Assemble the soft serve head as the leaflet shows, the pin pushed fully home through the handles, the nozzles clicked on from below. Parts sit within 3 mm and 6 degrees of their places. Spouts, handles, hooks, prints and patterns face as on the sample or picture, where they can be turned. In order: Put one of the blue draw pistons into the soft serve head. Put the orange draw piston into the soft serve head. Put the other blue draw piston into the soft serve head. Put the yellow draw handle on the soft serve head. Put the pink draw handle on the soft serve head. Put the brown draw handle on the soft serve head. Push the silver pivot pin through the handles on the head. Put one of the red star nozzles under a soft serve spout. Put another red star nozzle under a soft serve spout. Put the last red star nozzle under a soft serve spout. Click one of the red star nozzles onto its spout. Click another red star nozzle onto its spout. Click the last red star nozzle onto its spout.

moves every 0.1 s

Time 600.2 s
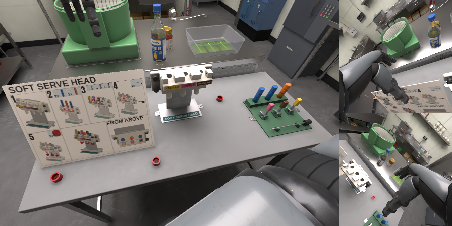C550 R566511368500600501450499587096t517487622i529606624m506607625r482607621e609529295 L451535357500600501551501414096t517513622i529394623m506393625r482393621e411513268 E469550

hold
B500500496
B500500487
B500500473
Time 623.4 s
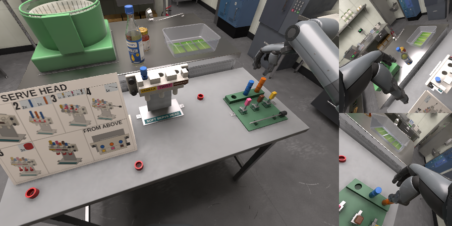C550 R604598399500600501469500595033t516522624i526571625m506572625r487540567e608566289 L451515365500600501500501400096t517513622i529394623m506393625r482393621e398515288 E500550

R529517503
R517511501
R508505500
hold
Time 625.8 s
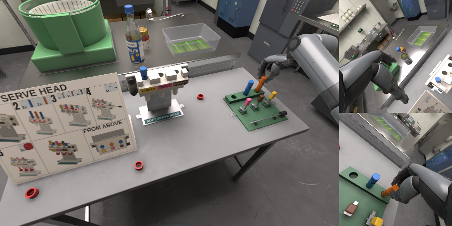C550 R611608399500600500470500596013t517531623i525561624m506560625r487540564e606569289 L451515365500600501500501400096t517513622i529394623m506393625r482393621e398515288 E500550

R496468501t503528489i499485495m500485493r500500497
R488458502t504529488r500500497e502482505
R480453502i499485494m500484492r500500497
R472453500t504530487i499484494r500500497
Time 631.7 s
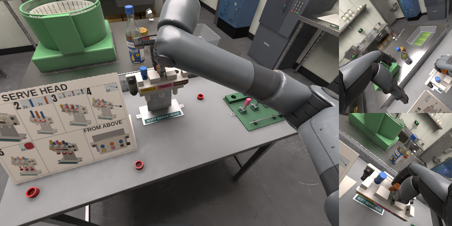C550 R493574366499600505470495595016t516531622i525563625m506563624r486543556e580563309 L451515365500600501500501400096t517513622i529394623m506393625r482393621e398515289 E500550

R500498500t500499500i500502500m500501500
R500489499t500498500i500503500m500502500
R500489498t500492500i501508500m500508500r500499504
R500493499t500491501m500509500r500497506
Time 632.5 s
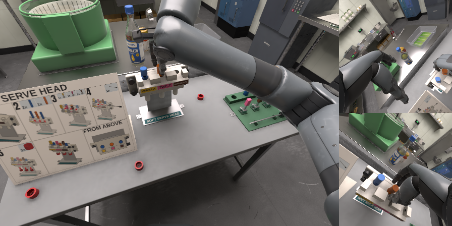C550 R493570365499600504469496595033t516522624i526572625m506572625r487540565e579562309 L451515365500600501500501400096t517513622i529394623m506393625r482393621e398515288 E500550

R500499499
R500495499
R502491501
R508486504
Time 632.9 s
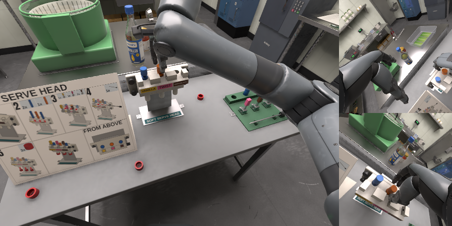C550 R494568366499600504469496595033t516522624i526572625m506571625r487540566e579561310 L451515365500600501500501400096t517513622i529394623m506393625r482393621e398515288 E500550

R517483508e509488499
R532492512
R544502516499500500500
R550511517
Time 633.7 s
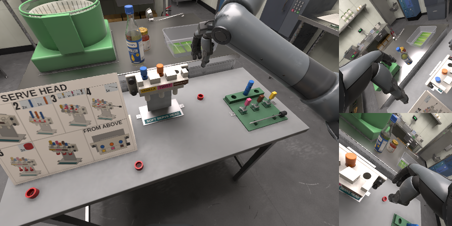C550 R531572378499600503469497595033t516522624i526572625m506571625r487540566e599563298 L451515365500600501500501400096t517513622i529394623m506393625r482393621e398515288 E500550

R549518514499500500500
R549518514
R548519514
R548520513
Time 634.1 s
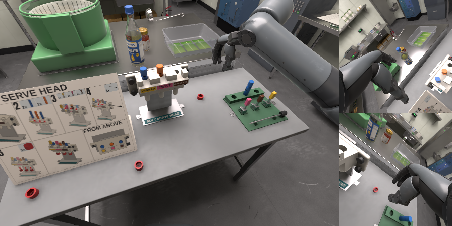C550 R553581384499600502469498595033t516522624i526572625m506571625r487540566e607565290 L451515365500600501500501400096t517513622i529394623m506393625r482393621e398515288 E500550

R547520513e513500485
R547521513
R548521512499500499500
R547522512
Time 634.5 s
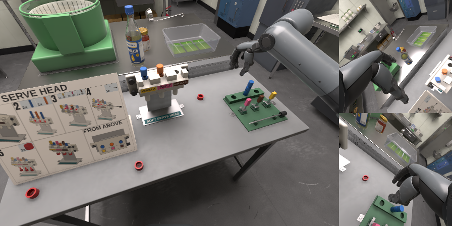C550 R574590389499600501469499595033t516522624i526572625m506571625r487540566e611566285 L451515365500600501500501400096t517513622i529394623m506393625r482393621e398515288 E500550

R546523512
R544524511
R540523510
R529518507
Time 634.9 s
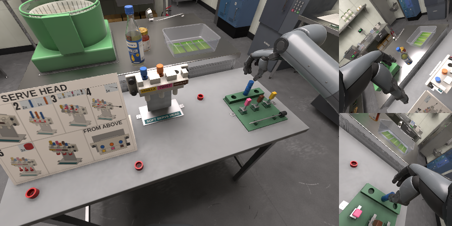C550 R592600393499600501469499595033t516522624i526572625m506571625r487540566e612567283 L451515365500600501500501400096t517513622i529394623m506393625r482393621e398515288 E500550

R517512504500501499500
R507506501
hold
R499500500500500500500
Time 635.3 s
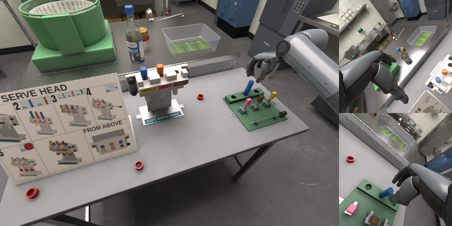C550 R595603394500600500470500595033t516522624i526572625m506571625r487540566e612568283 L451515365500600501500501400096t517513622i529394623m506393625r482393621e398515288 E500550

hold
R500500500
R500502500
R500504500
R500509500
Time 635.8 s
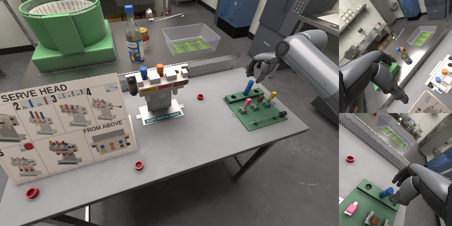C550 R595604394500600500470500595033t516522624i526572625m506571625r487540566e611568283 L451515365500600501500501400096t517513622i529394623m506393625r482393621e398515288 E500550

R501512500
R501513500
R500512500t501503500i500496500m500497500
R500509500500501500500t501505500i499494500m500495500
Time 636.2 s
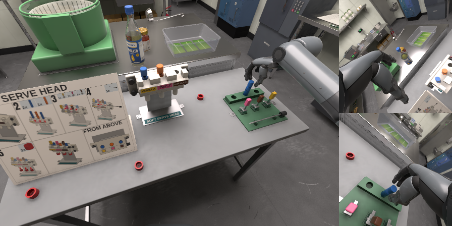C550 R595609394500600500469500595032t516522624i526571625m506571625r487540566e611571283 L451515365500600501500501400096t517513622i529394623m506393625r482393621e398515288 E500550

R500505500m500495500
R500502500t500504500i499494500m500495500
Rt500504500i499494500m500495500
Ri499494500m500495500
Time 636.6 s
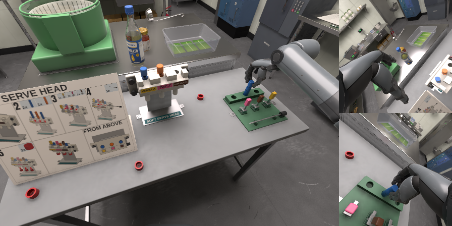C550 R595610394500600500470500596020t517528624i525564625m506565625r487540566e611571283 L451515365500600501500501400096t517513622i529394623m506393625r482393621e398515288 E500550

Rt500504500i499494500m500495500
Rt500499500i500499499m500495500
Rm500495500
Rt500505499i500495499m500499499
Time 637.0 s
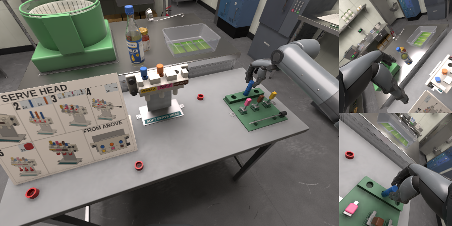C550 R595610394500600500470500595018t517526624i525562625m506559625r487540566e611571283 L451515365500600501500501400096t517513622i529394623m506393625r482393621e398515288 E500550

Rt501512497i499492498m500498498r500500498
Rt501515496i499491498m500497498r500500497
hold
Rt502513497r500500497
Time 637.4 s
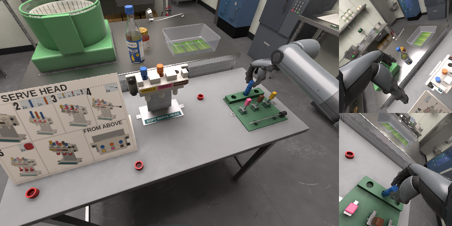C550 R595610394500600500470500595015t516529623i525560625m506560624r487540564e611571283 L451515365500600501500501400096t517513622i529394623m506393625r482393621e398515288 E500550

Rt502514496i499491497m500494497r500500497
R500496499t503523492i499486495m500490495
R500491499t504530489i499483494m500487494r500500497
R500481500i499483493
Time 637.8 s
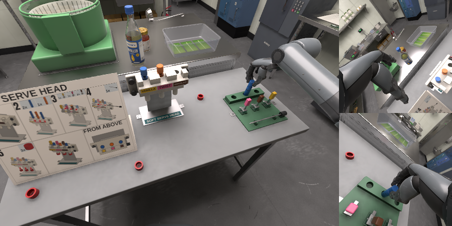C550 R595609394500600500470500595014t516530623i525560625m506559624r487540561e611571283 L451515365500600501500501400096t517513622i529394623m506393625r482393621e398515288 E500550

R498472500r500501497
R492461498i499483493
R484454495r500501498e503482505
R477453493e503481504
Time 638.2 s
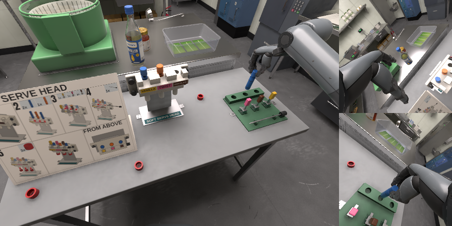C550 R592593393500600500470500595013t516530623i525559625m506559624r487541558e612565284 L451515365500600501500501400096t517513622i529394623m506393625r482393621e398515288 E500550

R470456492499499500500t505531488i499482493m500487494r500501499
R465461491
R462464490t506534485i498480492m500485493r500501499
R460467489t505530488i499482493m500487494
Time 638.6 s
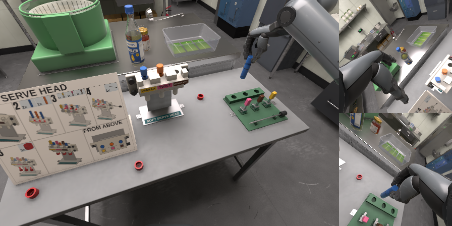C550 R577575390500600500470500595013t516530623i525560625m506559624r486542557e611559287 L451515365500600501500501400096t517513622i529394623m506393625r482393621e398515288 E500550

R458469488t506534485i498480491m500485492
R457471488500500500500t506537483i498478490m500483491
R456473488t507539481i498477489m500482490
R454475487
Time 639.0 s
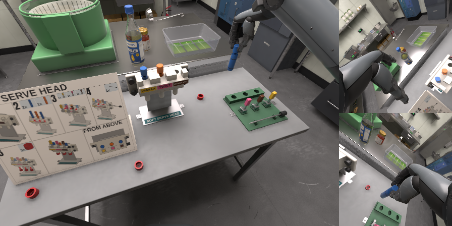C550 R558562385500600500470500595013t516530623i525560625m506559624r486543556e607555293 L451515365500600501500501400096t517513622i529394623m506393625r482393621e398515288 E500550

R454477487
R453478487t507538481
R453479487
R451482486t506536483i498478490m500483491e479487517
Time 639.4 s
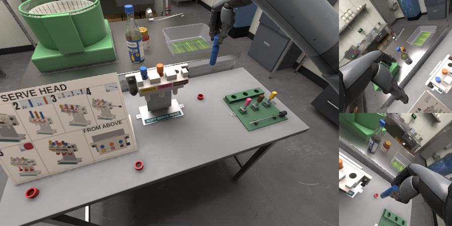C550 R537552379500600500470500595012t516531623i525560625m506560624r486543556e599552300 L451515365500600501500501400096t517513622i529394623m506393625r482393621e398515288 E500550

R451485486i498477490
R450488486t507538481i498476489m500482490
R451493486
R460502487500499500500t506536483i498477490m500483491
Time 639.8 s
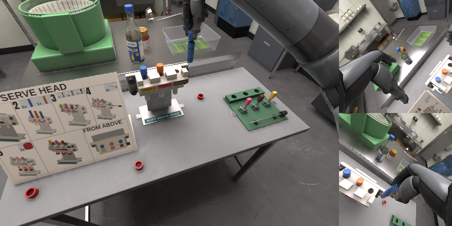C550 R515547373500600500470500595012t516531623i525560625m506559624r486543556e588547307 L451514365500600501500501400096t517513622i529394623m506393625r482393621e398515288 E500550

R471509491
R484510494
R494508497t505529488i498481492m500487493
Rt505527489m500488494
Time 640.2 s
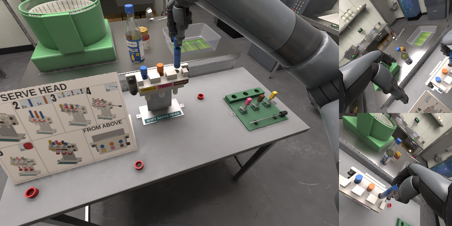C550 R507551370500600500469500595013t516531623i525560625m506560624r486543556e584548309 L451514365500600501500501400096t517513622i529394623m506393625r482393621e398515288 E500550

R500501500
hold
hold
R500501500
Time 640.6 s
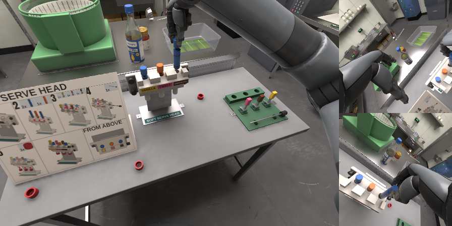C550 R507551370500600500469500595013t517530623i525560625m506559624r486543556e584548309 L451514365500600501500501400096t517513622i529394623m506393625r482393621e398515288 E500550

R500502500500500501500
R500504500501500501500
R500506499501500502500
R500508499
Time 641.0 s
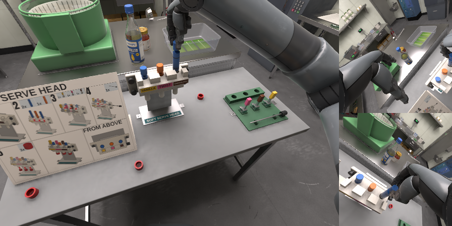C550 R507553370498600501469499595013t517530623i525560625m506559624r486543556e585550309 L451514365500600501500501400096t517513622i529394623m506393625r482393621e398515288 E500550

R500508500
R500509500
R500511500
R500514500
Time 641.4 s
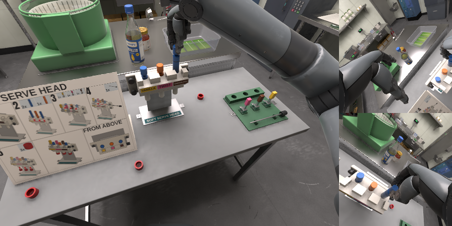C550 R507557371497600501469498595013t517530623i525560625m506559624r486543556e586552308 L451514365500600501500501400096t517513622i529394623m506393625r482393621e398515289 E500550

R500519500500500500500t505531487i498480491m500487494
R501523500t506535485i498478490m500485493
R501524501t506538482i498476489m500483492
R500524501
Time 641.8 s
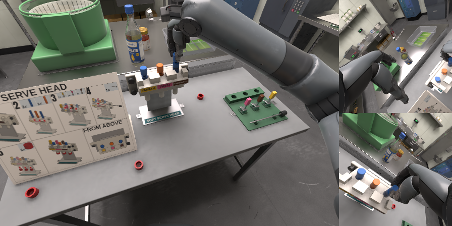C549 R507564371497600502469497595013t517530623i525559625m506559624r486543556e587556307 L451514365500600501500501400096t517513622i529394623m506393625r482393621e398515289 E500550

R500524500
R500524500
R500524500
R500524500
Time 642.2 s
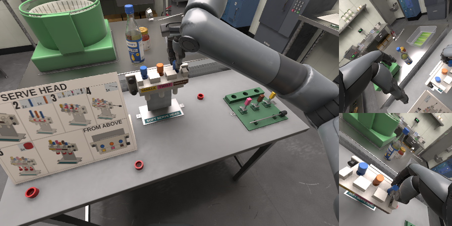C549 R507570371497600503469497595012t516530623i525559625m506559624r486543556e588560306 L451514365500600501500501400096t517513622i529394623m506393625r482393621e398515289 E500550

R500523500t506539481i498478490m500482490
R500526500
R500527501
R500527501
hold
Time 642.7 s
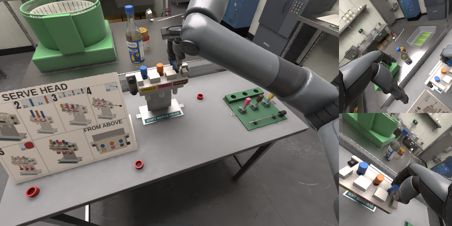C549 R507571372496600505469495595012t516532623i525560625m506560624r486543556e589561307 L451514365500600501500501400096t517513622i529394623m506393625r482393621e398515290 E500550

hold
R500525501t503520493i499488496m500490496
R500523501t500499500i500499500m500499500
R500518501i500501500m500501500e502501498
R500511501t500498500i500501500m500502500
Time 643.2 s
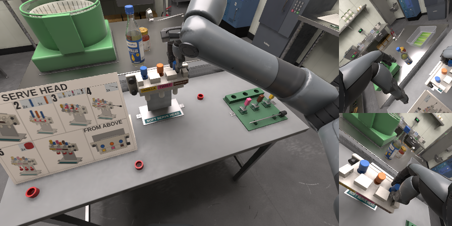C550 R507574371497600502469498595016t516529623i525561625m506561624r486543556e589562305 L451515365500600501500501400096t517513622i529394623m506393625r482393621e398515289 E500550

R500497501t500499500i500502500m500502500
R500490499t500499500i500503500m500503500
R500489498t500493500i501510499m500508500r500499504
R500493499m500508501r500499505
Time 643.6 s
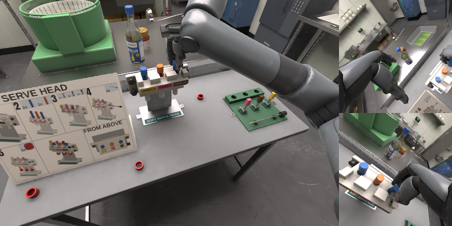C550 R507571370497600501469498595026t516525623i525567625m506567624r487542558e589560306 L451515365500600501500501400096t517513622i529394623m506393625r482393621e398515288 E500550

R500497500t501495501i501507500r500499505
Rr500499505
Rr500499505
R500500500t500501500r500499505
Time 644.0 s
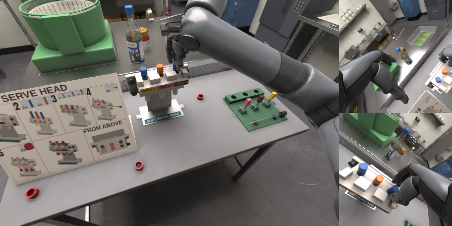C550 R507570370497600501469498595034t517522624i526572625m506571625r487541565e589559306 L451515365500600501500501400096t517513622i529394623m506393625r482393621e398515288 E500550

hold
R500496500
R501491500
R507485500
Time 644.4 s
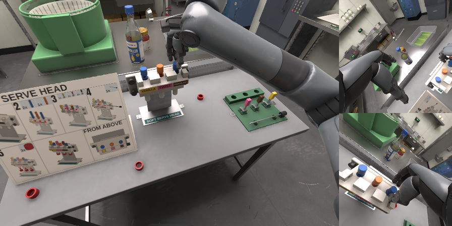C550 R507568370497600501469498595033t517522624i526572625m506571625r487540567e588559306 L451515365500600501500501400096t517513622i529394623m506393625r482393621e398515288 E500550

R516483501t500503500i500496500m500497500
R531491503500499500500t500504499i500497499m500498499
R544504504t501513497i499493498m500494498r500500498
R550511505500499500500t500502500i500498500m500499500r500500499
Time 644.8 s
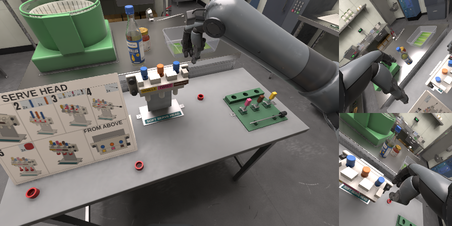C550 R522566371497600501468498595021t517529622i525567624m506567623r487540566e596558301 L451515365500600501500501400096t517513622i529394623m506393625r482393621e398515288 E500550

R551513505t501508498i500495499m500496499r500500498
R550514505499499499500t500495502i500502501m500501501r500500501
R549515505m500501501
R548516505e524502473
